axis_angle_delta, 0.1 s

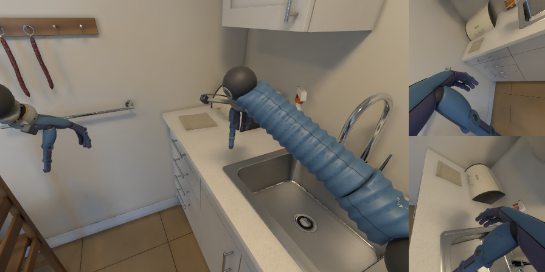R 837 -58 1102, 0 0 -100, 100 0 0, 116, tips 15 -25 140, 23 108 142, 6 109 142, -11 109 137. L 553 400 1091, 0 0 -100, -100 0 0, 116, tips 15 25 139, 23 -108 142, 6 -109 142, -10 -109 137. Camera 241 -167 1457, 80 31 -51, 36 -93 0

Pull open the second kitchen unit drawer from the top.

right position: 0.0 0.0 0.0; rotation: 0.79 -0.61 0.10 0.1; gripper: 10.3; thumb: 0.0 0.9 0.2; index: 0.0 -1.0 0.0; middle: 0.0 -1.0 0.0; ring: 0.0 -1.0 0.0
left position: 0.2 0.0 -0.1; rotation: 0.60 -0.80 -0.08 0.1; gripper: 10.2; thumb: 0.0 -1.0 0.2; index: 0.0 1.0 0.0; middle: 0.0 1.0 0.0; ring: 0.0 1.0 0.0
